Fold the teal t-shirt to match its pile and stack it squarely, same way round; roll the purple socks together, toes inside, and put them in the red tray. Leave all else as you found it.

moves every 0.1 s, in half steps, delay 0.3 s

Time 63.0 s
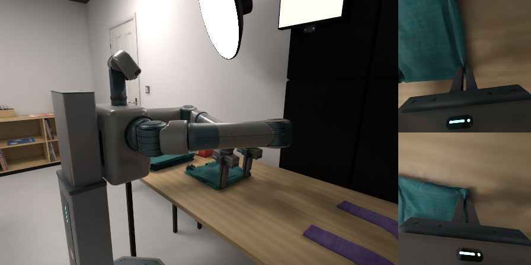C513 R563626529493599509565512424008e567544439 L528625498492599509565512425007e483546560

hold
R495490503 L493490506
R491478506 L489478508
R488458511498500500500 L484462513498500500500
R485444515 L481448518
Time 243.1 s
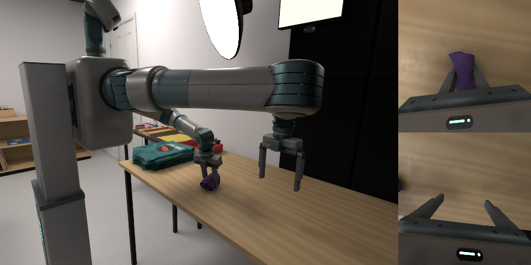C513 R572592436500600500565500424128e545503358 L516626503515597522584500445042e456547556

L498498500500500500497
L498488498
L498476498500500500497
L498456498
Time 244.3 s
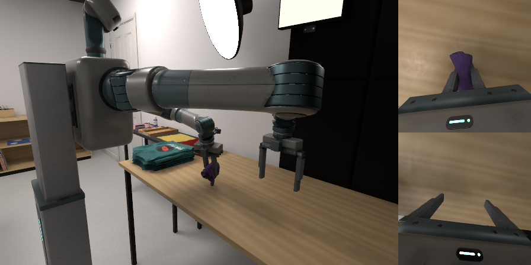C513 R572592436500600500565500424128e545503358 L516612504514597522584500445030e458539559

L511448555
L513462563
L514470569500502500500
L515474574500502500500
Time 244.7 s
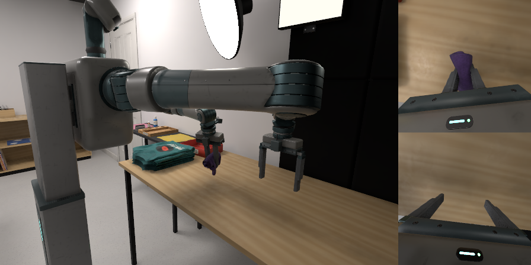C513 R572592436500600500565500424128e545503358 L518600510514597522583500445030e457531563

L514476577
L514476577500502500500
L513478573500504500500
L511480565
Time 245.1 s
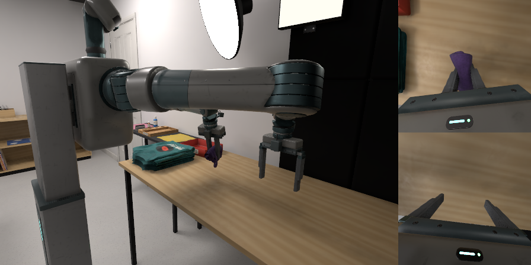C513 R572591436500600500565500424128e545503358 L521595521514597521583500444030e454527569

L509484553
L505488536e490488512
Le497492505
hold
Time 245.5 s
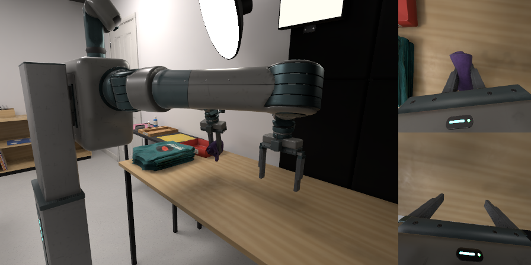C513 R572591436500600500565500424128e545503358 L523592533514597521582500442030e449524575

hold
hold
hold
hold
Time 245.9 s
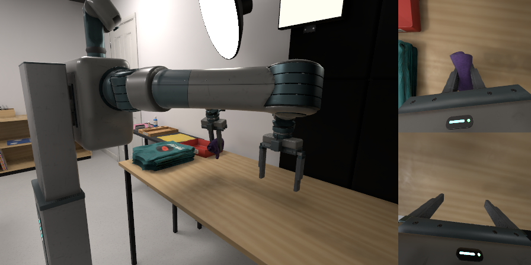C513 R572592436500600500565500424128e545503358 L524591537515597521582500442030e448522576

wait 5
L497498517500502498497
L497496537500502498509
L498496568
L500496588500502500500
L499496602
L499494606500504500500e464484534
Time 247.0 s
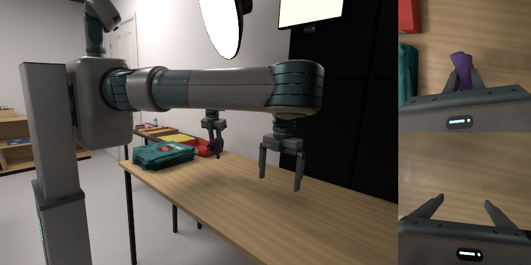C513 R572592436500600500565500424128e545503358 L524591540515597521581500442030e447522578

L500494608
L500494610502504498500
L500494610502504498500
L500494610
